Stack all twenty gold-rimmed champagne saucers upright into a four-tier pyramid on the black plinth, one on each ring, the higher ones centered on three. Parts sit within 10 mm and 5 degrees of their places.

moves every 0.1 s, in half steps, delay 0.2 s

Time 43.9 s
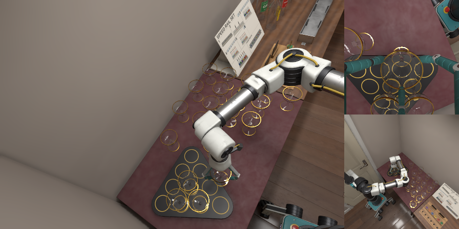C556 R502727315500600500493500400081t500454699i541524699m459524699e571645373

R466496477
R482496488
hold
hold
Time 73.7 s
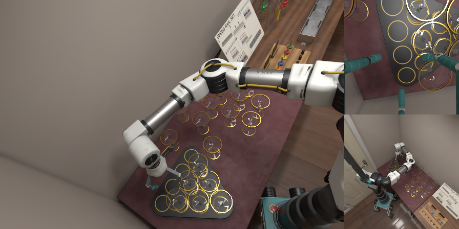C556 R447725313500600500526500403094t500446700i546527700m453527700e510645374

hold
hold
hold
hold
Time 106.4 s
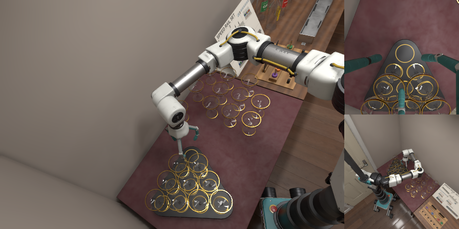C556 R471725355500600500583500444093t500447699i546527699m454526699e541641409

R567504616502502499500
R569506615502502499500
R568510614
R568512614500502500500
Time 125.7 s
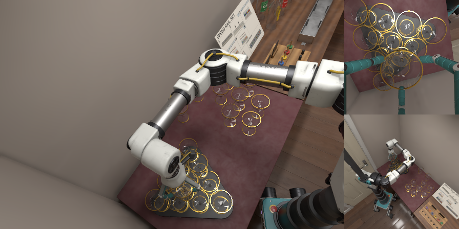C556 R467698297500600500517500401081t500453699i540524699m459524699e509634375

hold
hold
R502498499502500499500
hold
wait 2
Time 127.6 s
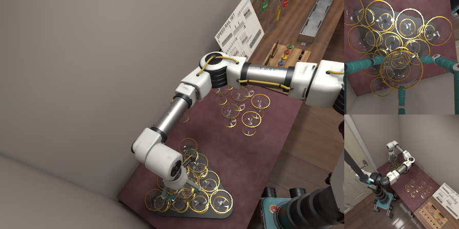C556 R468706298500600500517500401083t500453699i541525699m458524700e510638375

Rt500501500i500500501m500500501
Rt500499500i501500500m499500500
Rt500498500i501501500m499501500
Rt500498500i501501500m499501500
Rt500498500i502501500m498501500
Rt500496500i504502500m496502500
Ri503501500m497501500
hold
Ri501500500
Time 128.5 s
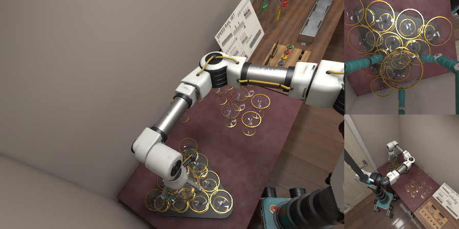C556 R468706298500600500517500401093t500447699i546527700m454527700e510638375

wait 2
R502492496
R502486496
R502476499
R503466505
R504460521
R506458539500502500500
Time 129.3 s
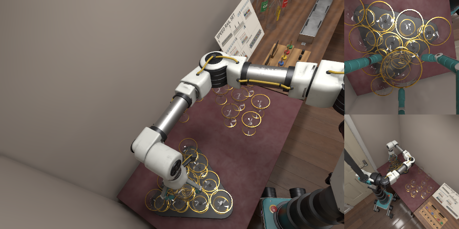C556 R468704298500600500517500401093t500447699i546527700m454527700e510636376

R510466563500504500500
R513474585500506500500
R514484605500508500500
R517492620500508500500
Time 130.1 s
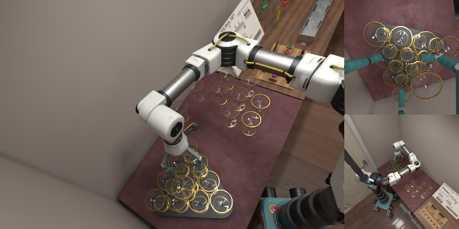C556 R471696327500600499511499401093t500447699i546527700m454527700e527634399

R519530627502510499500
R519534627501510502500
R519536627501510502500e586500554
R516536626501508502500
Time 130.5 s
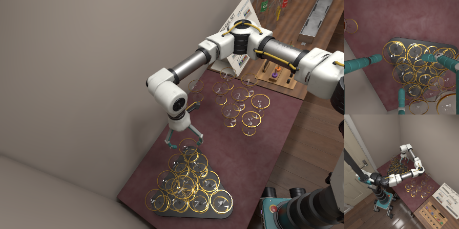C556 R474701350500600500505500400093t500447699i546527700m454527700e542635411

R518538625502508499500
R518540625502508499500
R518540625502508499500
R519538627501508502500
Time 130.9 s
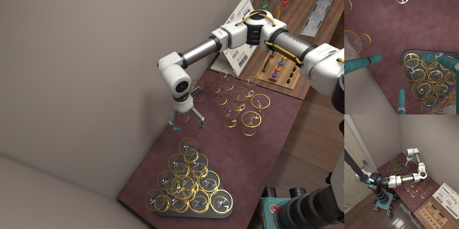C556 R477708372500600500500500400093t500447699i546527700m454527700e555635418

R518538625501508502500
R519538627501510502500
R516538626500510500500
R516538626502508499500
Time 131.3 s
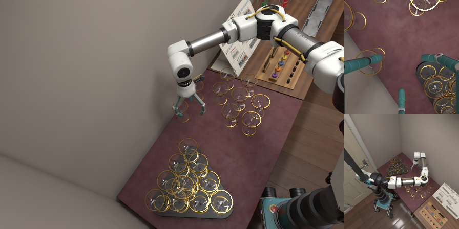C556 R479715395500600500495500400093t500447699i546527700m454527700e566635422

R518538625503508501500
R518538625501508502500
R518536622501510502500
R518534618501508502500
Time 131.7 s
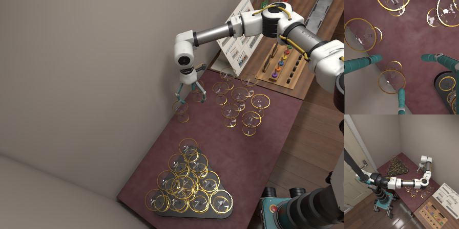C556 R482722415501600500491500400093t500447699i546527700m454527700e570636423

R514530601503508501500
R512524583e489502498
R510516558503504501500e486506497
R506508539e493504497
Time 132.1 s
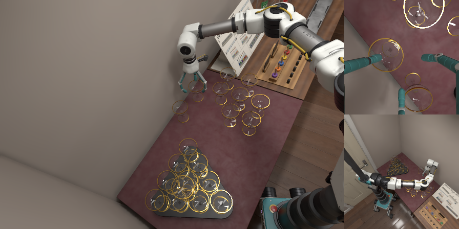C556 R485729438500600499485499401093t500447699i546527700m454527700e571637423

R505502518
hold
hold
hold
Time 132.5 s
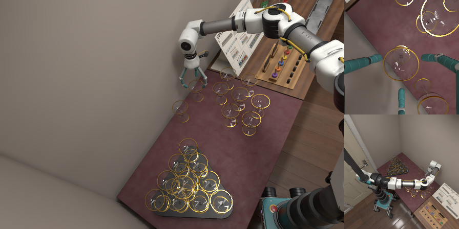C556 R485731445500600500484500401093t500447699i546527700m454527700e571638423

hold
hold
R502496496
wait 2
R502510496t500497500i503501500m498501500
R502522496
R502534496i502501500m498501500
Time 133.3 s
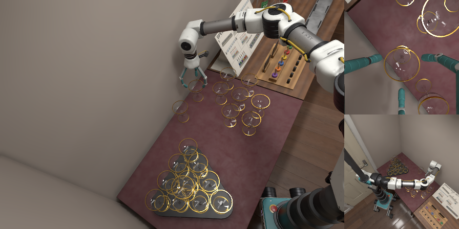C556 R485731445500600500484500401093t500447699i546527700m454527700e571637423

R501534497
R501526497
R502516496
R502506496
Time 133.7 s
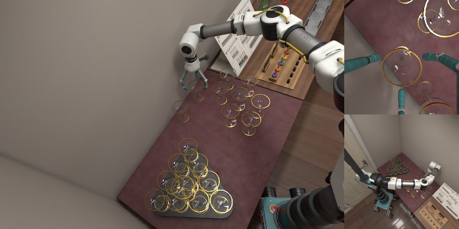C556 R485738445500600500484500401098t500444699i548528700m452528700e569640423

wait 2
Rt500503500i498499500m502499500
Rt500509500i493496500m507496500
Rt500512500i490494500m510494500
Rt500502500i498499500m502499500
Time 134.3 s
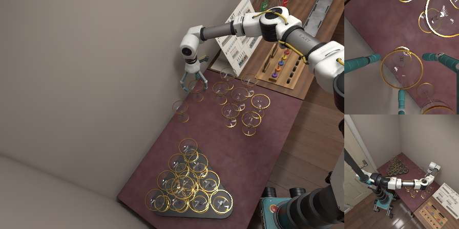C556 R485739445500600500484500401098t500445699i548528700m452528700e569640422

Rt500505499i493496499m507496499
Rt500512499i485491498m515491498
Rt500517498i479488497m522488497
R502486496
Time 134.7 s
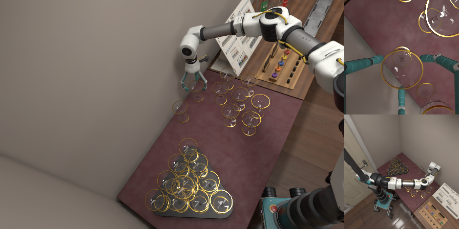C556 R485739445500600500484500401084t500452699i542524699m457524700e569640422

R502474496
R503450498i480488497
R503428498m520488497
R503400498
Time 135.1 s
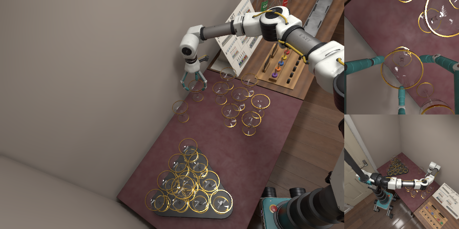C556 R485737444500600500484500401081t500454699i541524699m459524700e570639423

R501380494
R496376483
R490384471
R482404447
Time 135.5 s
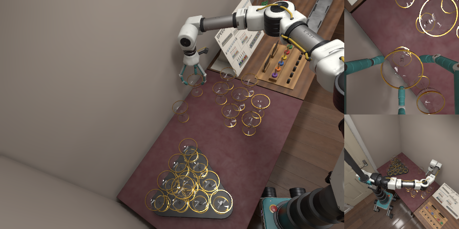C556 R485720444500600500484500401081t500454699i541524699m459524700e573634424

R473422427
R464446402499500498500
R456462385e453494488
R451474374
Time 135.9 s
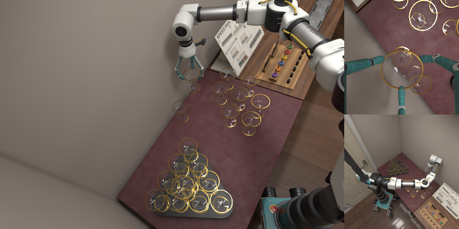C556 R482704435500600501484501401081t500454699i541524699m459524700e570632423

R450476370
R449478368
R452480369
R449480368
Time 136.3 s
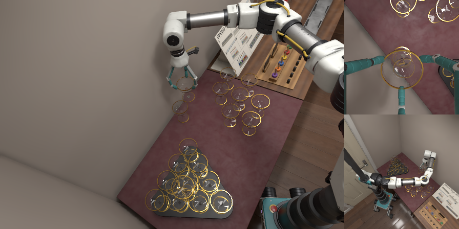C556 R473700414500600500483500401081t500454699i541524699m459524700e560631420

R449480368498500501500
R449480368
R452480369
R450480370e421494449
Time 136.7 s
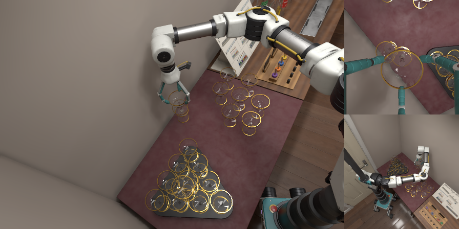C556 R463697391500600500483500401081t500454699i541524699m459524700e547632414

R450478370
R450478370
R451480367
R454482368
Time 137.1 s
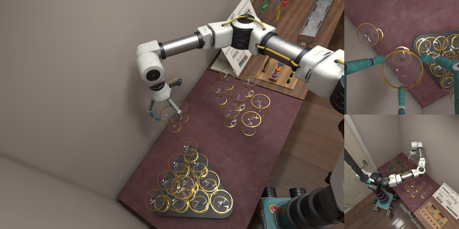C556 R454694369500600500483500401081t500454699i541524699m459524700e533631404

R458484367
R465490367
R474498366
R485506364
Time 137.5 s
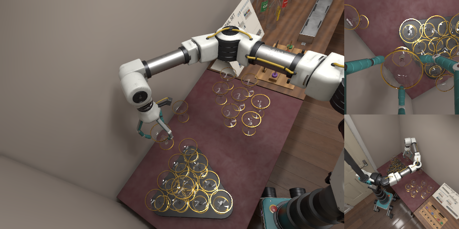C556 R446692346500600500483500401081t500454699i541524699m459524700e519630390

R495512362
R504516364
R507518369
R506518386
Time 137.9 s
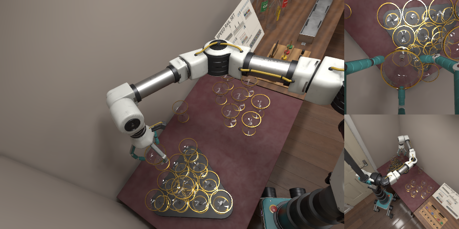C556 R443694322500600500483500401081t500454699i541524699m459524700e510631377

R507516405
R505510432
R505506453
R502500474
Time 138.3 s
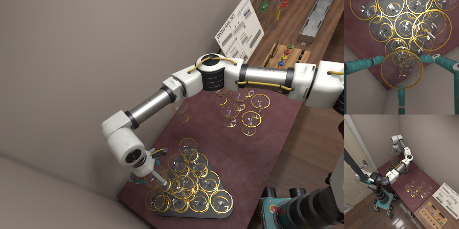C556 R443697303500600500483500401081t500454699i541524699m459524700e505633365

hold
R502496496
hold
hold
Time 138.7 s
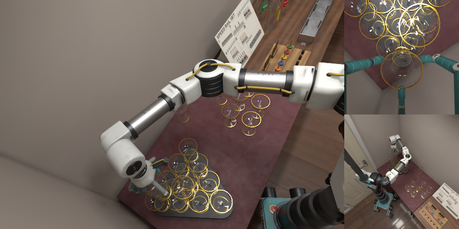C556 R443698298500600500484500401081t500454699i541524699m459524700e504633363

hold
hold
R502498499
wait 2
R504508499
R506518498m520487496
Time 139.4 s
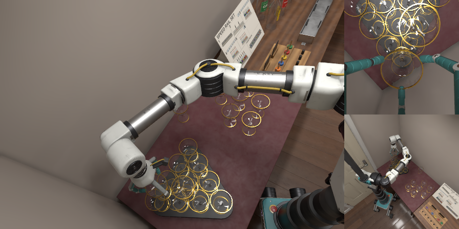C556 R443698299500600500484500401081t500454699i541524699m459524700e504633364

R509526499
R509528499
R506524498
R503518498
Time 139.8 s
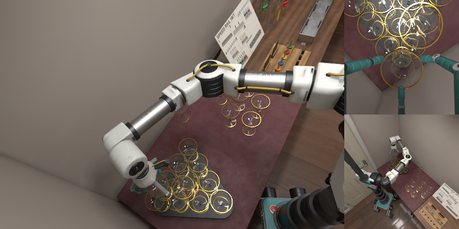C556 R444702299500600500483500401081t500454699i541524699m459523699e505635364

R501510497
R502504496
R503500498
hold
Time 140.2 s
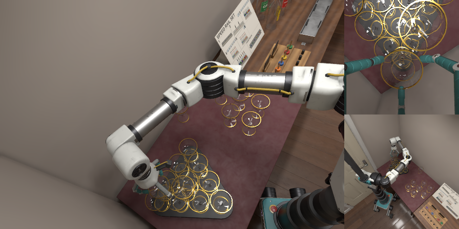C556 R444705299500600500483500401081t500454699i541524699m459523699e505637364

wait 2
Rt500512499i485491498m515491498
Rt500504500i495497500m505497500
Rt500499500i501500500m499500500
Rt500499500i501501500m499500500
Rt500498500i501501500m499501500
Rt500498500i502501500m498501500
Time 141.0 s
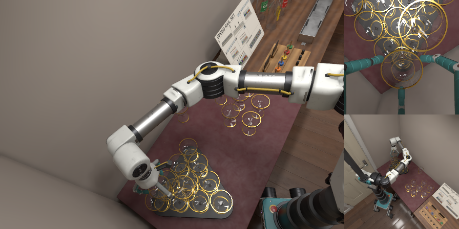C556 R444705299500600500483500401085t500452699i543525700m457524700e505637365

Rt500495500i504502500m496502500
Ri503501500m497502500
Rm499501500
hold
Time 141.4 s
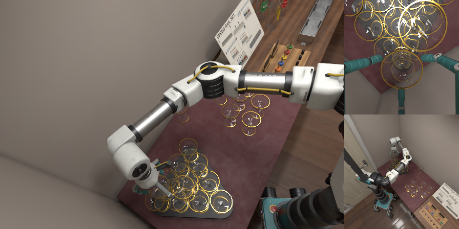C556 R444705299500600500483500401093t500447699i546526700m453526700e505637365

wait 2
R502490499
R503478498
R502462496
R502454496
R501454497
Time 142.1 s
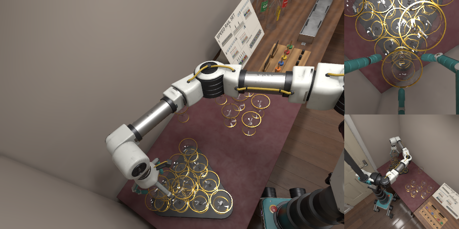C556 R445702299500600500483500401094t500447699i546526700m454527700e505636365

R502462499
R502474499
hold
hold
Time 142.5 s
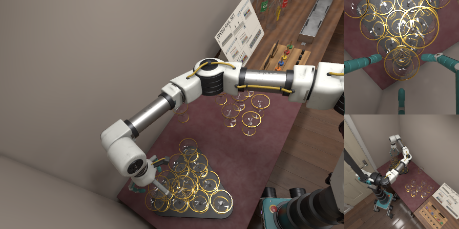C556 R444696299500600500484500401094t500447699i546526700m454527700e505632364

hold
B499500499
B496502489
B489505471
B483508456
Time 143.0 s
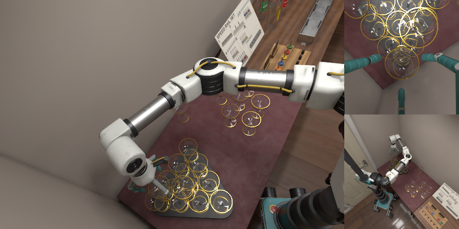C556 R445696299500600500483500401094t500447699i546526700m454527700e506632365

B480510451
B483509456
B488506471
hold
